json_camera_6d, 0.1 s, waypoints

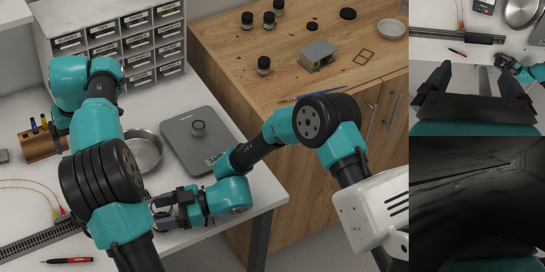R -109 191 1682, -97 22 6, 13 74 -66, 59. L -276 6 1520, -1 66 75, 92 -28 26, 94. Camera 1437, 1 -66 -75
{"right": {"position": [-0.109, 0.191, 1.682], "rotation": [0.191, 0.637, 0.747, 0.131, 0.737, -0.663], "gripper": 0.059}, "left": {"position": [-0.276, 0.006, 1.520], "rotation": [-0.382, -0.695, 0.610, 0.924, -0.276, 0.264], "gripper": 0.094}}

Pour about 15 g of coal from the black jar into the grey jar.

{"right": {"position": [-0.108, 0.184, 1.676], "rotation": [0.193, 0.638, 0.746, 0.126, 0.738, -0.663], "gripper": 0.049}, "left": {"position": [-0.276, 0.006, 1.520], "rotation": [-0.382, -0.695, 0.610, 0.924, -0.276, 0.264], "gripper": 0.094}}
